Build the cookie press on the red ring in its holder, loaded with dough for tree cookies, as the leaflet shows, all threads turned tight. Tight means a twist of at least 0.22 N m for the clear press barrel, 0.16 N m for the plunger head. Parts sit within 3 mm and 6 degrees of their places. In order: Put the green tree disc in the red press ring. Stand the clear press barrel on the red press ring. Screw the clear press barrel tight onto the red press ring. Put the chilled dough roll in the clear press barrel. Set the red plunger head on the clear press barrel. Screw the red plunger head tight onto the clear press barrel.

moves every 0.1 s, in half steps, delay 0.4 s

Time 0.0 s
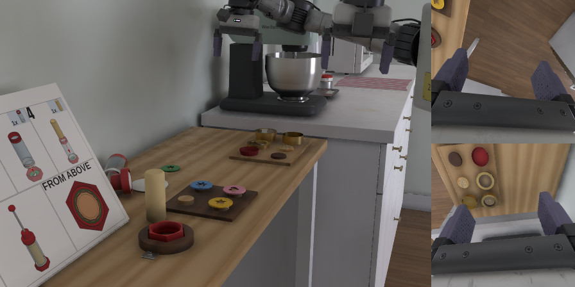C516 R519545606489599492405492530094e568521675 L567536489494600508599507486094e626512430

hold
B502502500
B506509500
B513518500
B520526500
B525534500
B530540500
B534546500
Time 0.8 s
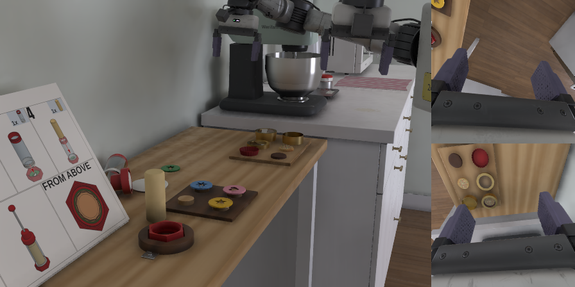C516 R518545604489599492405492530094e567521674 L566537487494599508599507486094e626512429

B537550500
B540552500
B540554500
B539554500
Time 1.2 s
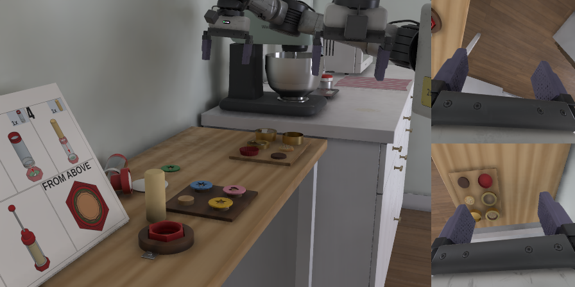C516 R510546586489599492405492530094e560521658 L559537469494600508599507486094e619512413

B539551500
B536548500
B532544500
B528538500
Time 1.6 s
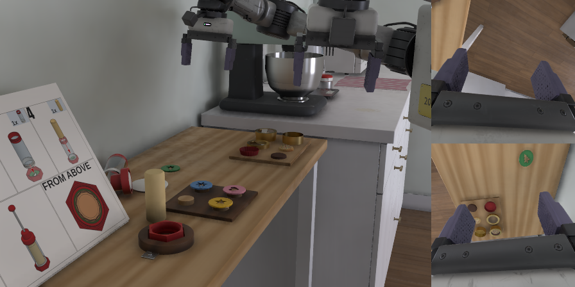C516 R499545559489599492405492530094e549521632 L547536442494599508599507486094e608512387

B523531500
B518523500
B511515500
hold
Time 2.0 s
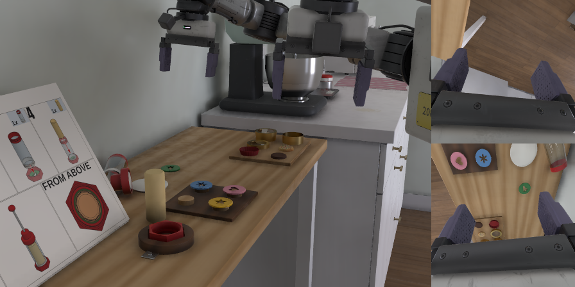C516 R489545535489599492405492530094e539521607 L537536418494600508599507486094e597512362

hold
hold
hold
hold
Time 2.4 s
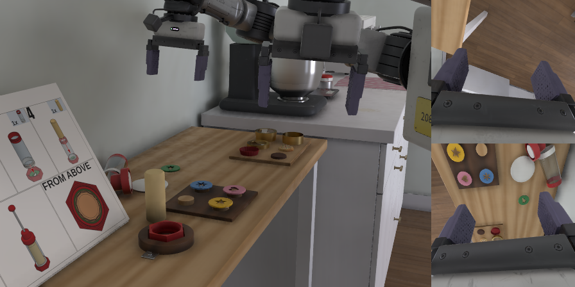C516 R484545525489599492405492530094e533521595 L532536408494599508599507486094e592512350

hold
hold
hold
hold
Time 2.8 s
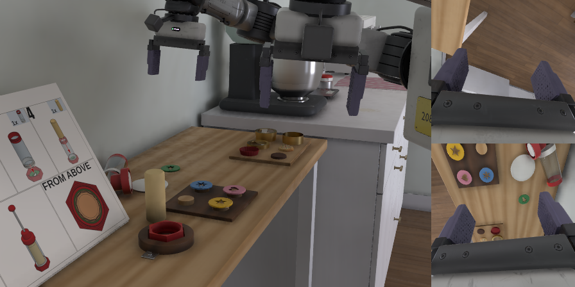C516 R485545526489599492405492530094e534521595 L533537409494599508599507486094e592512350

hold
R496520516496512507477
R491540536493524514500
R487558552489536521500
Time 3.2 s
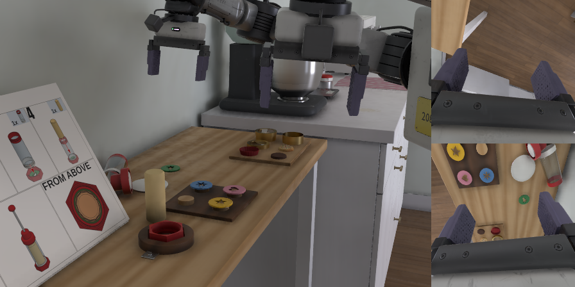C516 R485545526489599492405492530094e533521595 L533536408494599508599507486094e592512350

R484568557485544526500
R484574562482544527500
R485574564481540524500
R484574566479536523500
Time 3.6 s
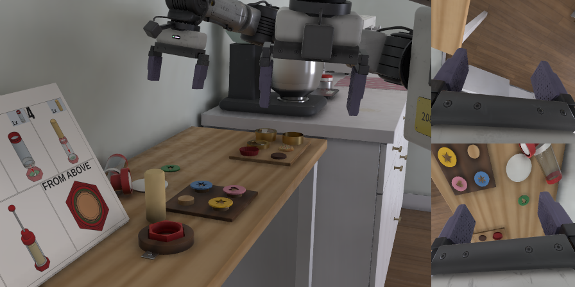C516 R483551531481598490410487542091e536524599 L533536408494599508599507486094e592512350

R483574563477534522500
R485574564476534521500
R486572562473536522500
R487568561469536525500
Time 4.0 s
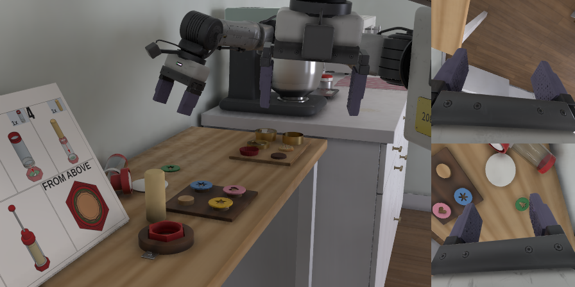C516 R480567544459590487432480570071e547533612 L533536408494599508599507486094e592512350

R487562556468536524500
R488550545470528518500
R491536531477520513500
R494518517489510508500
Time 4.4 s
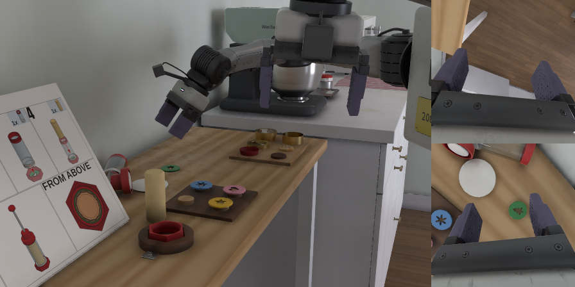C516 R476583558441579483456486589071e560541622 L533536408494599508599507486094e592512350

R499506506496504503500
R500500500
hold
hold
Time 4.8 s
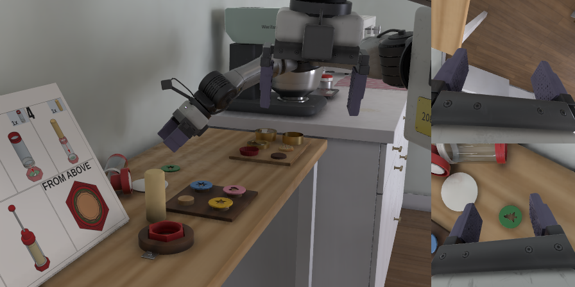C516 R474593567429568481475500597071e568544626 L533536408494599508599507486094e592512350

hold
R499524502
R498548504
R499554502
R500544500502498501500
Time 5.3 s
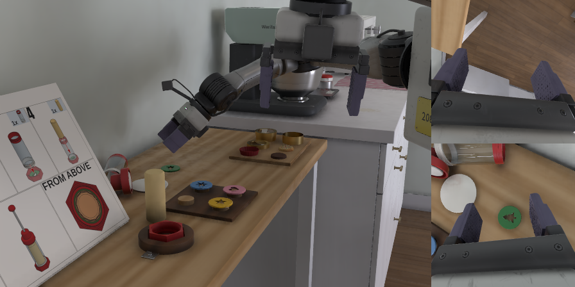C516 R474593567428567482475500597071e568544626 L533536408494600508599507486094e592512350

R500534500e491504495
R502526501500500500500e493500496
R500514500
hold
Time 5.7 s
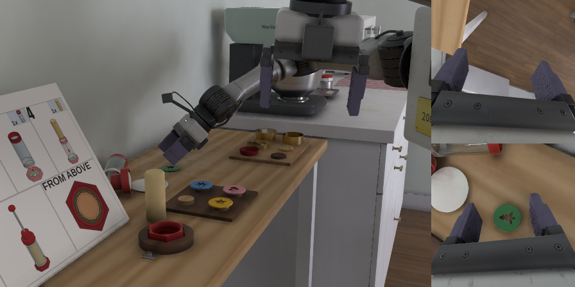C516 R473602567428567482475500597071e567546626 L533536408494600508599507486094e592512350

hold
R500500500500500500472
hold
hold
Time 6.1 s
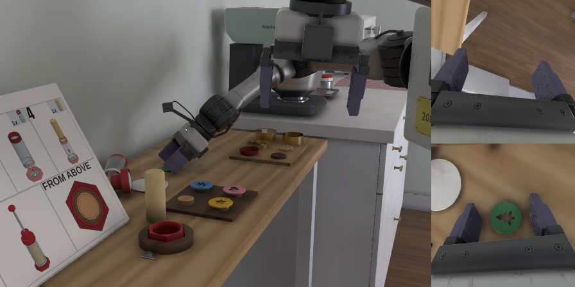C516 R474607567428567481475500597071e565547625 L533536408494600508599507486094e592512350

hold
hold
hold
hold
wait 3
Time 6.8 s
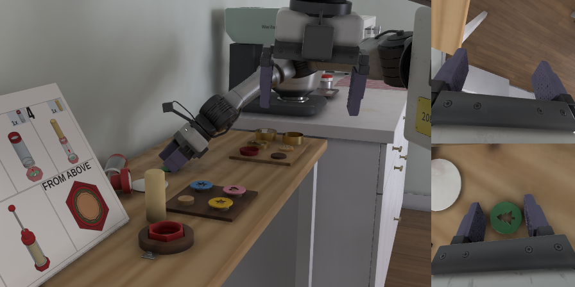C516 R474607567428567481475500597053e565547625 L533536408494600508599507486094e592512350

hold
hold
R499500502
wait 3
R501478498
R507454495
R525442481500498500500
R547442466500496500500
R563450447500492500500
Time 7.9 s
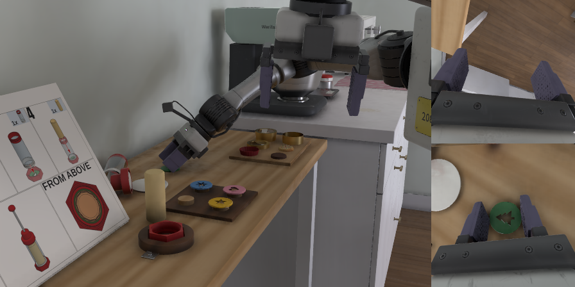C516 R473607567428567481475500597048e565547625 L533536408494600508599507486094e592512350

R569462432500488500500
R567474422500488500500
R562482415500488500500
R556488409498488499500
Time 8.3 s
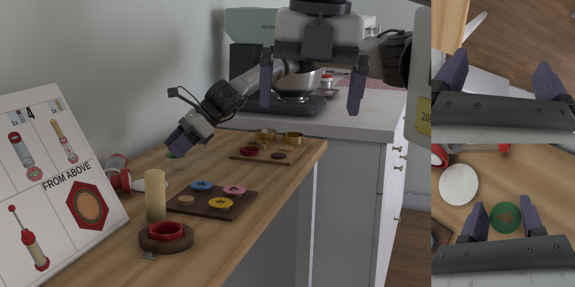C516 R477597565428567481474500597048e569544627 L533536408494599508599507486094e592512350

R547494405498488499500e446508470
R536498399500488500500
R526498397500488500500
R515502396500490500500
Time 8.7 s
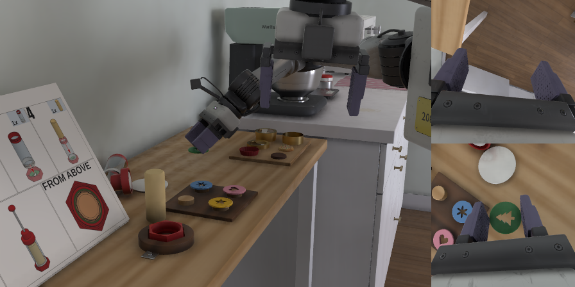C516 R494589547430567475465499594048e569544627 L533536408494600508599507486094e592512350

R505506395500490500500e412520426
R492508393498488499500e416516419
R482508394500488500500e422516415
R473510399500488500500e432514413
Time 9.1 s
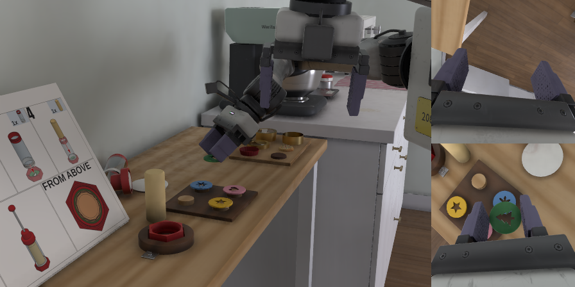C516 R502588526433567468457500590048e555547619 L533536408494600508599507486094e592512350

R464510403500488500500
R456510410500488500500
R453512417500488500500
R456510432500490500500
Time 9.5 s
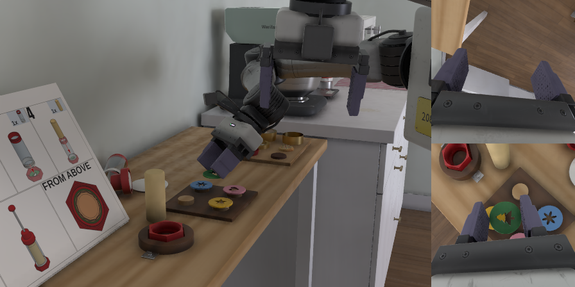C516 R501590503436567463450500587048e537551601 L533537408494600508599507486094e592513350

R464506452
R479502476
R494500495499498502500
Re501496503
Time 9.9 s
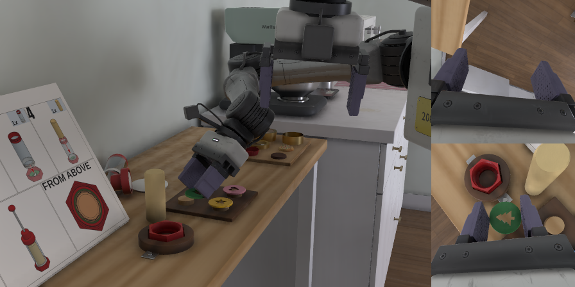C516 R492592483439567458443500582048e526553583 L533536408494600508599507486094e592512350

hold
hold
R489502483
R478502468501500498500
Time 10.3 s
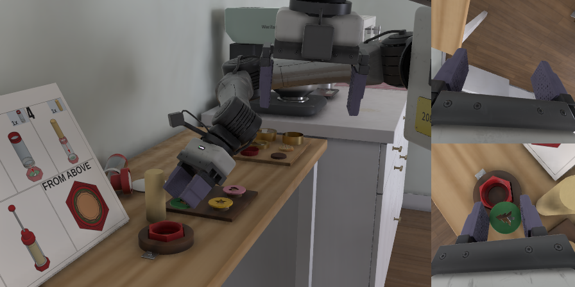C516 R487593476440567456440500580048e523554577 L533536408494600508599507486094e592512350

R471506456
R470508458
R476516468499500497500e490506463
R486522479e494504477
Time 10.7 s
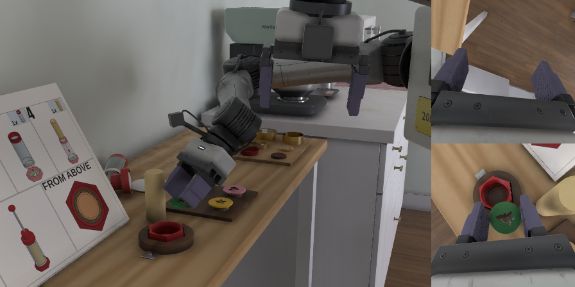C516 R487593475440567456440500580048e523554576 L533537408494599508599507486094e592512350

R494524490500500500500
R499522497
R500514500
R500508500
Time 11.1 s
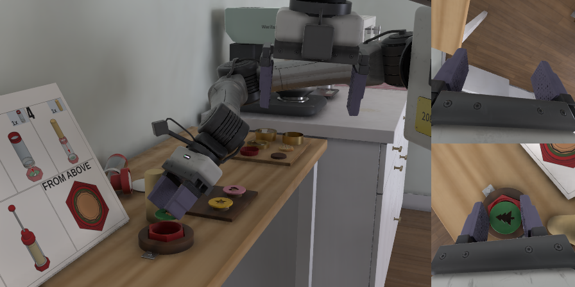C516 R481594467441568456440500580048e520555567 L533536408494600508599507486094e592512350

hold
hold
hold
R500500500500500500515
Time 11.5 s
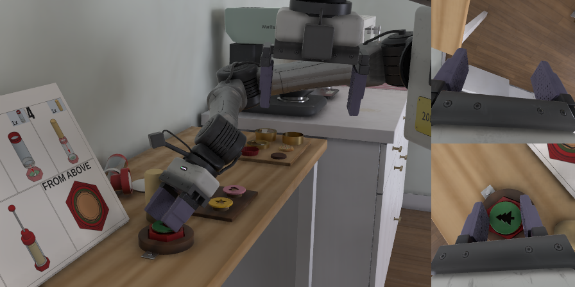C516 R480600465441568456440500580048e520557565 L533536408494600508599507486094e592512350

hold
hold
hold
hold
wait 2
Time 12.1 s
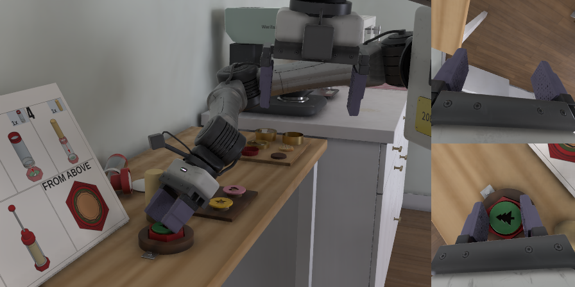C516 R480600465441568456440500580051e520557565 L533536408494600508599507486094e592512350

hold
R499472502
R498442504
R495418509e495450513 L500500500
R493406519499502497500e498442521
R486404531489514486500e503450529
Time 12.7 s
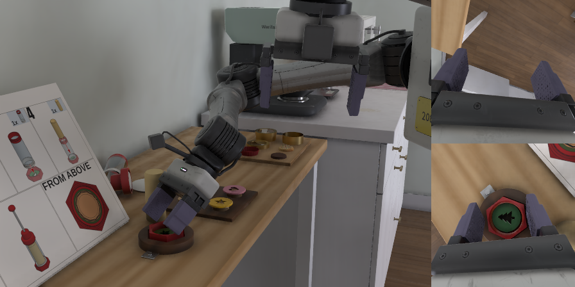C516 R480600465441568456440500580063e520557565 L533536408494600508599507486094e592512350

R482410545476528472500e509460539
R475426561468540461500
R469442578465546455500
R466466588464550452500
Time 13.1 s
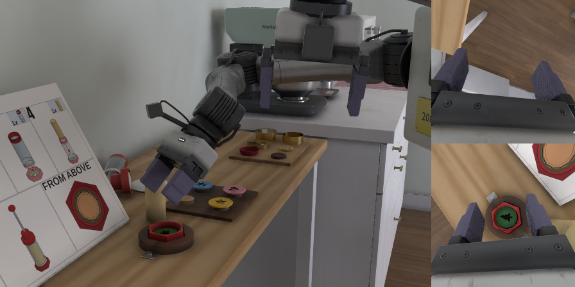C516 R479587466441568456440501580063e519548568 L533537408494600508599507486094e592513350

R462488595467550451500
R461506597470550453500e527508552
R461516597473548457500e527508548
R462526595476548459500e525508542
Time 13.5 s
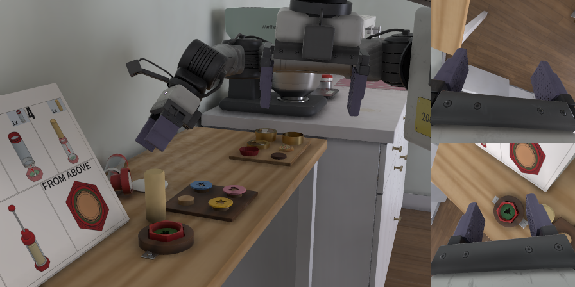C516 R474567480449573456469532589063e522542578 L533536408494599508599507486094e592513350

R463534594478548460500
R464538592480548460500
R465542590483548460500
R466548588483550458500
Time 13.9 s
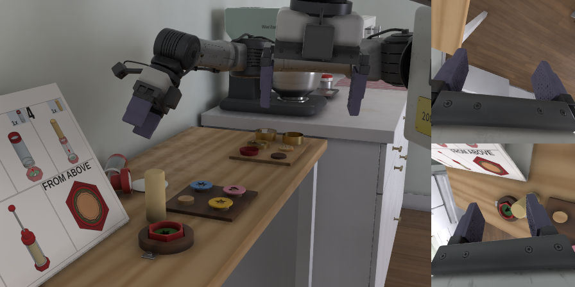C516 R465567501459579455518555581063e528544589 L533536408494599508599507486094e592512350

R465550585482554457500
R469552583484560453500
R473550574486560452500
R477540558491546464500
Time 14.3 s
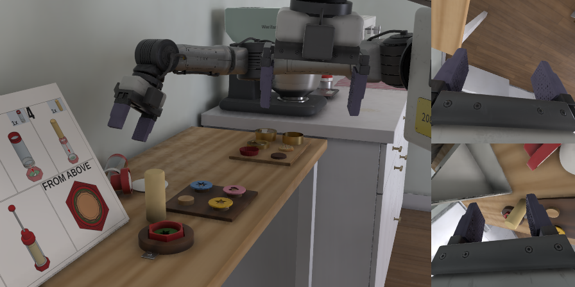C516 R457575521468584456561554558063e532547596 L533536408494599508599507486094e592513350

R483530541496530478500
R492518520499516488500
hold
R500500500
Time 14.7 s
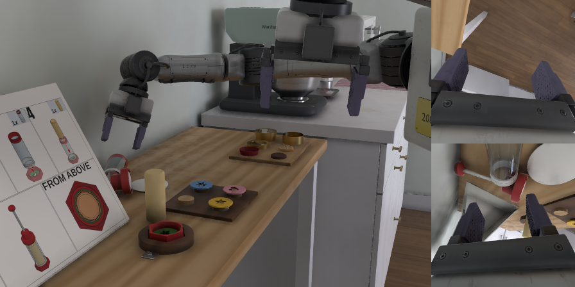C516 R451586539479587456593531518063e533550596 L533537408494599508599507486094e592513350

hold
R500504500
R496528495499496502500
R492552489
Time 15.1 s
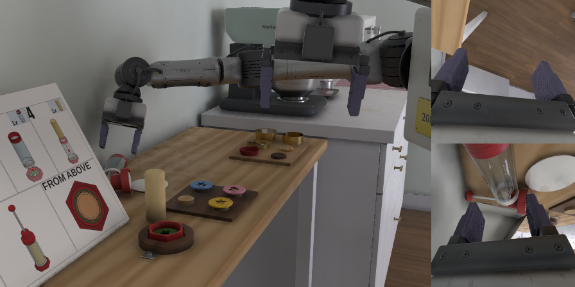C516 R448590544483589457598520503063e532551594 L533537408494600508599507486094e592513350

R490556484500498500500
R492548485500498500500
R492536485
R495526488
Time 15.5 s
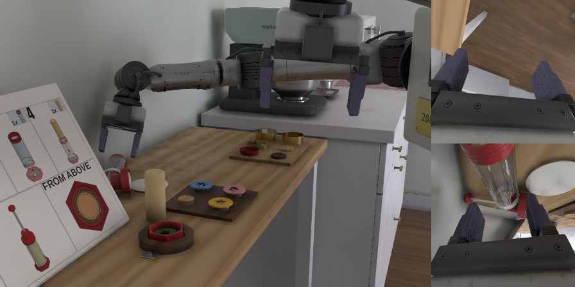C516 R448593544483589457598521504063e532552594 L533537408494599508599507486094e592513350

R496514494
R498504499
hold
R500498500500500500480
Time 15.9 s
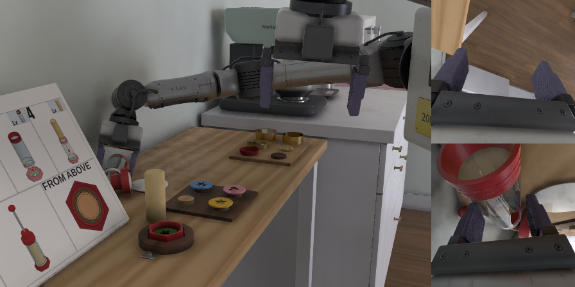C516 R446603541484588456598521506063e530557590 L533536408494600508599507486094e592513350

hold
hold
hold
hold
hold
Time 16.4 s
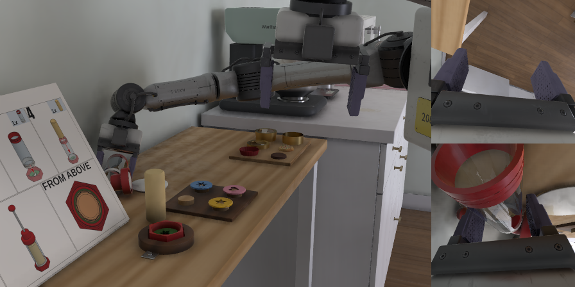C516 R446605540483588456598521506063e530558589 L533537408494600508599507486094e592513350

hold
R500500500500500500492
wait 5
R502476501
R503446499
R508418497
R515404492501498503500
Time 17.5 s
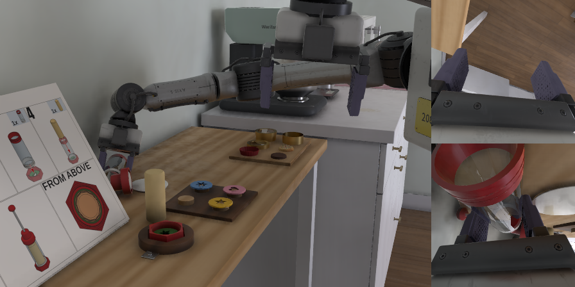C516 R446605540484589457598521506049e530558589 L533537408494600508599507486094e592513350

R528400485500490509500
R543402477499478515500
R555410468501462530500e525470540
R563422456501448541500e530474542
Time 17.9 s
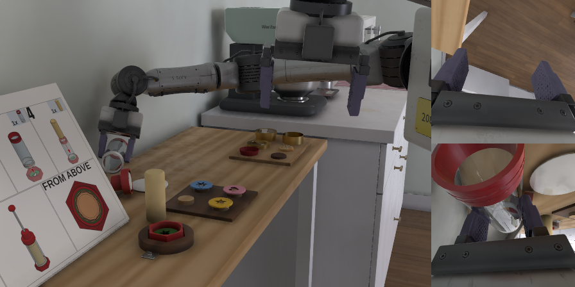C516 R447592539483588457598521506049e530553591 L533536408494599508599507486094e592513350

R571440444502442548500e533488542
R577456434505440552500
R575470424507440556500
R571486415508442558500
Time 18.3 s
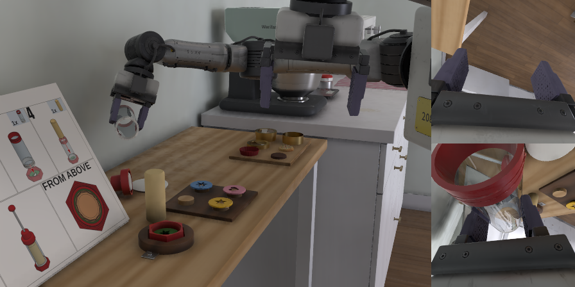C516 R455574535479586454592534521049e534546598 L533536408494599508599507486094e592512350

R563502409512444560500
R554514404513446563500
R541526402514448564500
R532534399518452566500e471524460
